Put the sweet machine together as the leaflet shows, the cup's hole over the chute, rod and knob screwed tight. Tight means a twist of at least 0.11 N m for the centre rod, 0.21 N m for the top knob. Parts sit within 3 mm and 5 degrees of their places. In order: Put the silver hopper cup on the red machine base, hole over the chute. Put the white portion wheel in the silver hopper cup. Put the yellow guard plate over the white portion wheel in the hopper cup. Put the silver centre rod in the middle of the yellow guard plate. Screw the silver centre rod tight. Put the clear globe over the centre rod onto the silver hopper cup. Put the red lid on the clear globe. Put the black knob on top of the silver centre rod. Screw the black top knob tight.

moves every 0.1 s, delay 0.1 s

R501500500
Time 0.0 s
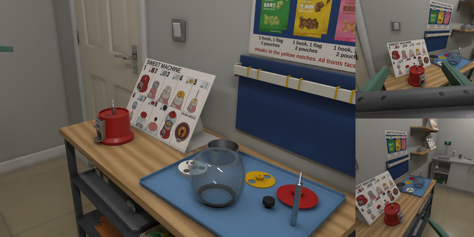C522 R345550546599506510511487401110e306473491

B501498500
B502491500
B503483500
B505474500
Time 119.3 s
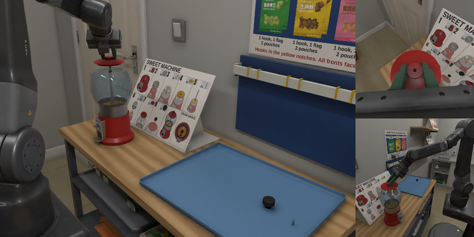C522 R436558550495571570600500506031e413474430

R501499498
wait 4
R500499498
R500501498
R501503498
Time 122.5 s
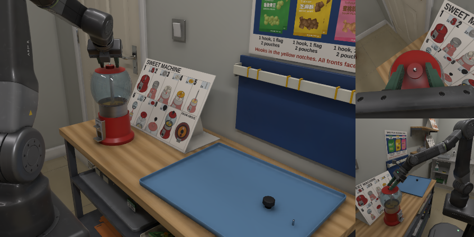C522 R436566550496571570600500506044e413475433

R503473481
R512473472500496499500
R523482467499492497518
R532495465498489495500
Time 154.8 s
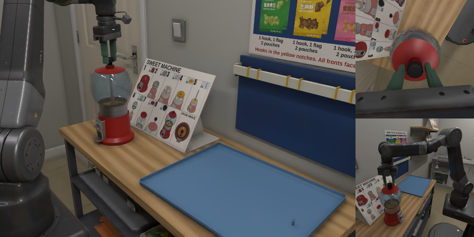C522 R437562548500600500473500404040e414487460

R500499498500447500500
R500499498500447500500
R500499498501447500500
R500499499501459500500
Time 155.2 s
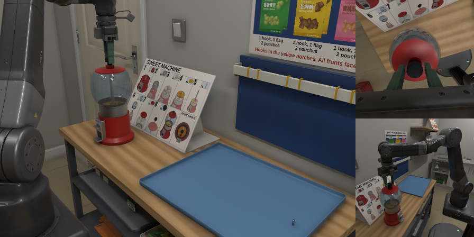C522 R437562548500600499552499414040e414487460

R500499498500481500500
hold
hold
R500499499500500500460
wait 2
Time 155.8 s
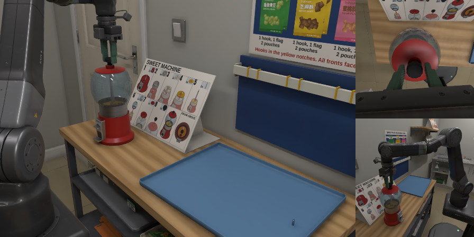C522 R437562548500600499573500432040e414487460

hold
hold
hold
R500499498501504500500
R500499498501523500500
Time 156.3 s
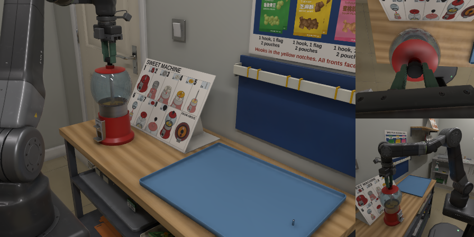C522 R437562548500600499573500432030e414487460

R500499498500543500500
R500499498500552500500
R500499498500553501500
R500499499500553501500
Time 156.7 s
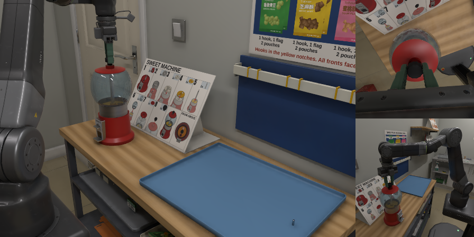C522 R437562548501600500526500404030e414487460

R500499499500553500500
R500499499500553500500
R500499499500553500500
R500499499500553500500
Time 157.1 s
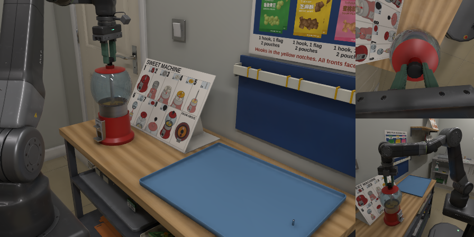C522 R437562548500600500448500415030e414487460

R500499499500553500500
R500499499500553500500
R500499499500553501500
R500499499500553501500
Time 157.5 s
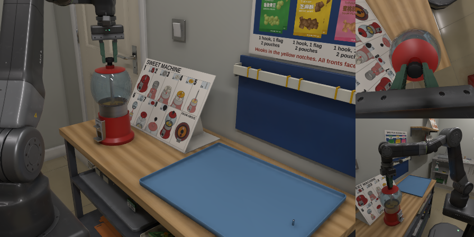C522 R437562548501600500402501479030e414487460

R500499499500553500500
R500499499500553501500
R501499499501553501500
R501499499501553500500
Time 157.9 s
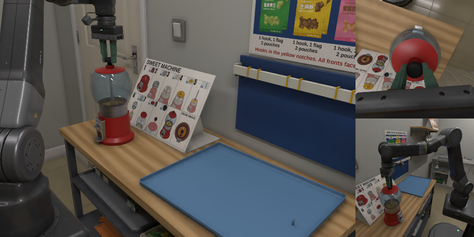C522 R436562548500600499418501557030e414487460

R501499499501553500500
R501499499501553500500
R501499499501553500500
R501499499501553500500
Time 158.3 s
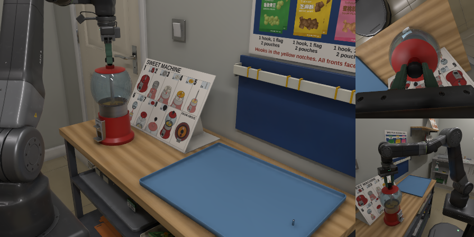C522 R436562548500600499485501599030e414487460

R501499499501553500500
R501499499501553500500
R501500499500553500500
R501500498500553500500
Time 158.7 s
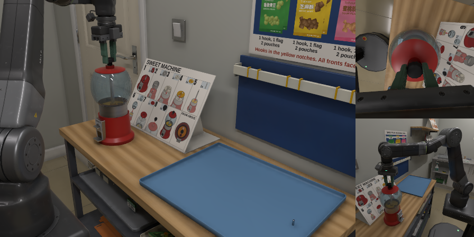C522 R436562548500600500562500578030e414487460

R501500498500549500500
R501500498500531500500
hold
hold
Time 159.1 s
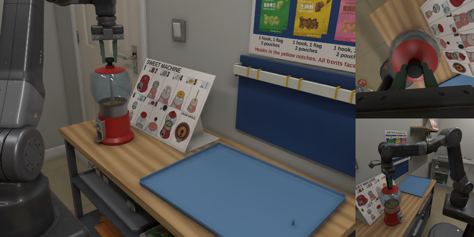C522 R436562548500600500597500523030e414487460

hold
R500499498500500500515
R500499498500500500510
hold
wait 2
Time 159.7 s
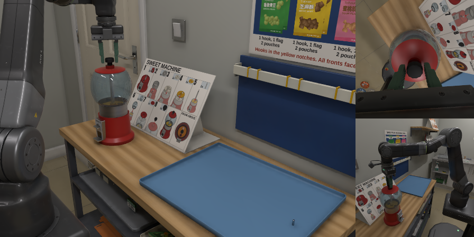C522 R437562548500600500598500521040e414487460

hold
R500500499500488500500
R500500499500466500500
R500499498500451500500
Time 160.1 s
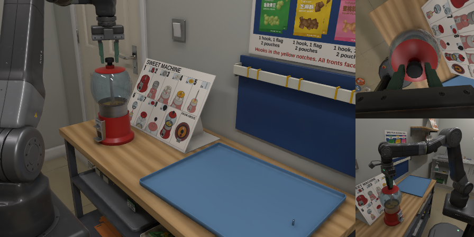C522 R437562548500600500593500536040e414487460

R500499498501448500500
R500499498501448500500
R500499499500447500500
R500499499500447500500
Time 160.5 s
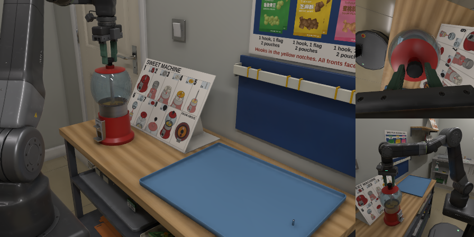C522 R437562548500600500539500592040e414487460

R500499499500447500500
R500499498501447500500
R500499498501447500500
R500499498500447499500
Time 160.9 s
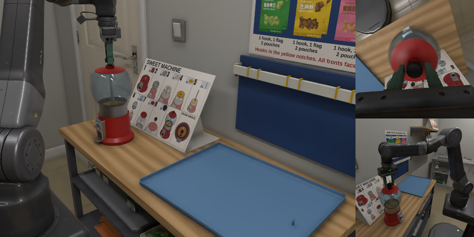C522 R437562548500600500460500592040e414487460

R500499499500447499500
R500499499500447500500
R500499498500448500500
R500499498500448500500
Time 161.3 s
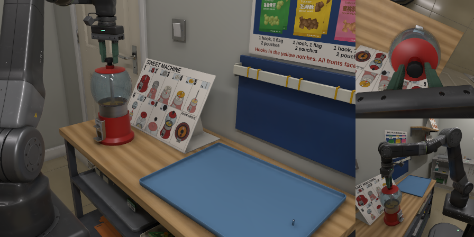C522 R437562548500600500406500533040e414487460

R500499499500447500500
R500499499501447500500
R500499498501447500500
R500499498500447499500
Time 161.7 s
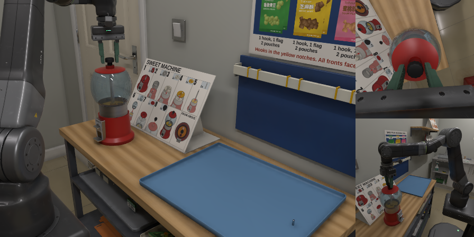C522 R437562548500600500411500455040e414487460

R500499499500447499500
R500499499500447500500
R500499498500448500500
R500499498501448500500
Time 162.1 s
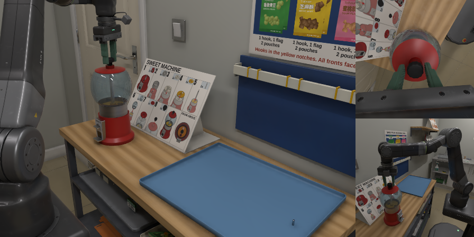C522 R437562548500600499472499404040e414487460

R500499498501447500500
R500499498500447500500
R500499499500447500500
R500499499501447500500
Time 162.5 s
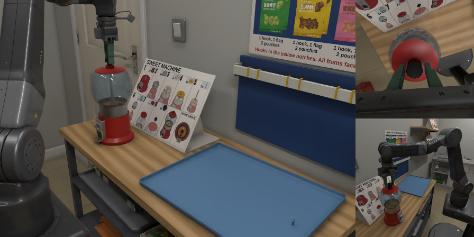C522 R437562548500600499550500414040e414487460

R500499498501447500500
R500499498500460499500
R500499499500481499500
hold
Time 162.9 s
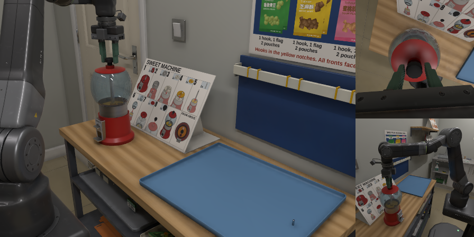C522 R437562548501600500593499464040e414487460

hold
hold
R499498498500500501460
hold
R500499498
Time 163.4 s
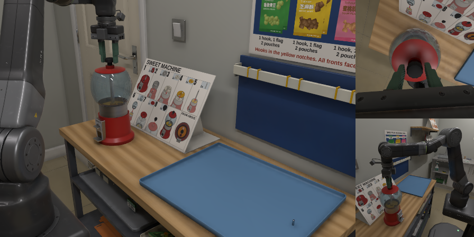C522 R436562548500600500594500465040e414487460

hold
R500499498500504499500
R500499498500523500500
R500499498500543500500
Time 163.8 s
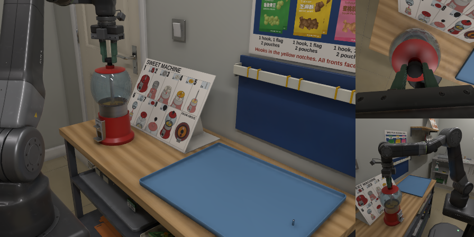C522 R436562548500600500591500458030e414487460

R500499498500551500500
R500499498500553500500
R500499498500553500500
R500499498500553500500
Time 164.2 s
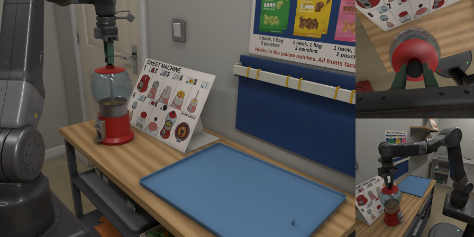C522 R437562548500600500535500406030e414487460

R500499498500553500500
R500499498500553500500
R500500499500553501500
R500500499500553501500
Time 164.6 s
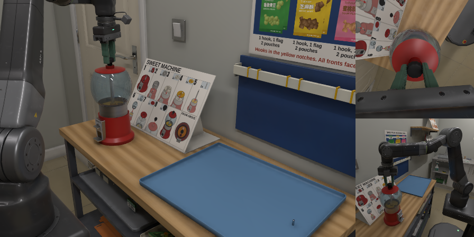C522 R437562548500600500447500415030e414487460

R500500498500553500500
R500500498499553500500
R500500499499553501500
R500500498500553501500
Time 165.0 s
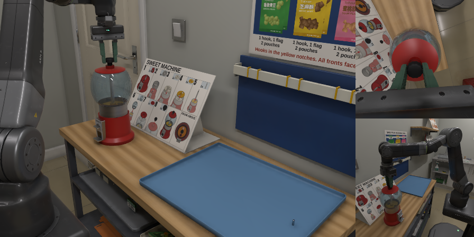C522 R437562548501600500404501471030e413487460

R500500498500553501500
R500500499500552501500
R500500499500552501500
R500500498500553501500
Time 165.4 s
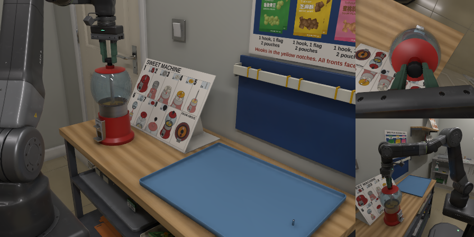C522 R437562548501600500413501549030e413487460

R500500498500553501500
R500500499501553501500
R500500499501553501500
R500501499501553500500
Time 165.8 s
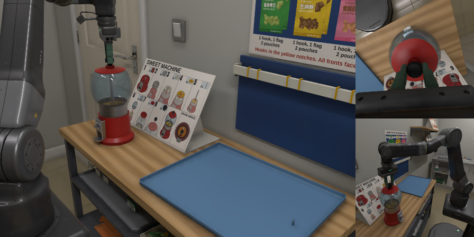C522 R436562548500600499476501597030e414487460

R500501498501553500500
R500501499501553500500
R500501499501554500500
R500501498500554500500
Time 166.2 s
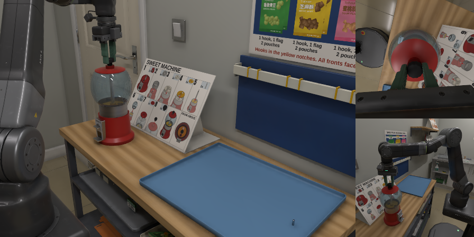C522 R436562548500600499554500584030e414487460

R500502498500554500500
R500502498500550500500
R500502498500531500500
R500501498500512500500
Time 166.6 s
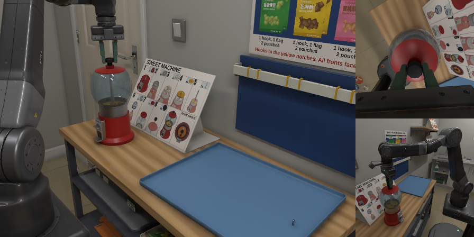C522 R437563548500600500596500527031e414487460

hold
hold
R500499498500500500500
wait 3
R500499498500500500515
R500499498500500500514
hold
hold
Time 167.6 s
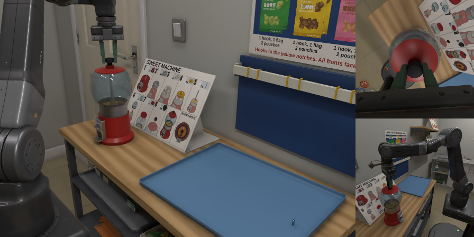C522 R437563548500600499598500522030e414487460

hold
R500499499
hold
hold
R499485492502501501516
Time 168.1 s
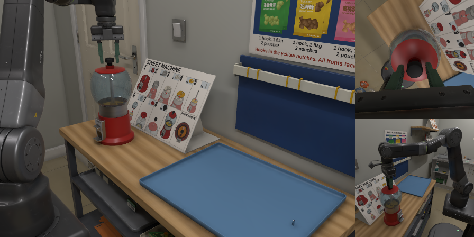C522 R437563548500600499598500522044e414487460

R497472483504501501500
R494471471509500502500
R491479463514500503500
R492485461517500504500
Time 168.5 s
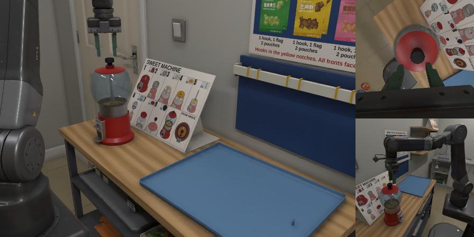C522 R435554541499600507598500522050e413481449

R492489463518500504500
R491491463518500505500
R491492462518500505500
R493493464515500503500
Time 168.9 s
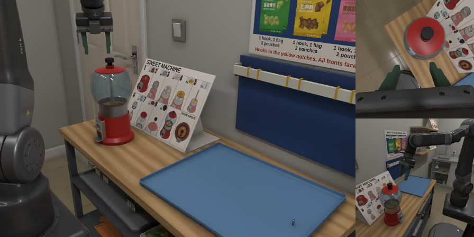C522 R431549525492594533598500521060e411472419

R494495468511500502500
R496498481506500502500
hold
hold
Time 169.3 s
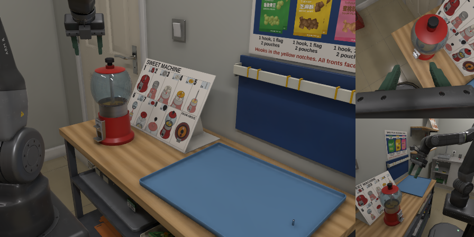C522 R428547512489586550598500521060e408471398

hold
hold
hold
hold
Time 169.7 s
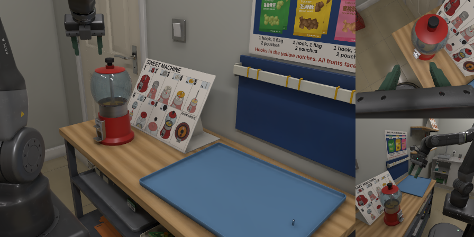C522 R428547512489586549598500521060e408471398

R500500500
hold
hold
hold
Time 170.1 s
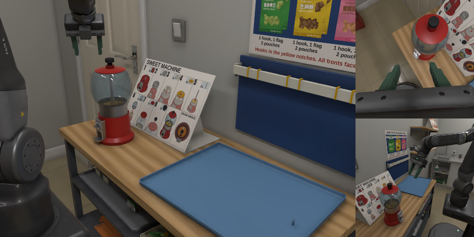C522 R428547512489586549598500521060e408471398

hold
hold
hold
hold
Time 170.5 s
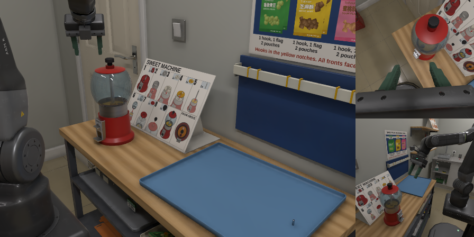C522 R428547512489586549598500521060e408471398

done
